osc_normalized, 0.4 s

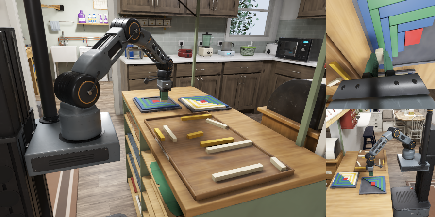R 515 319 74, -1 0 -100, 4 100 0, 17. Base. Camera 103 -757 435, 33 88 -35, 94 -35 2

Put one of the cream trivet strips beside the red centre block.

[-0.056, 0.543, -0.012, 0.004, -0.003, 0.013, 1.00, 0.000, 0.000, 0.000]
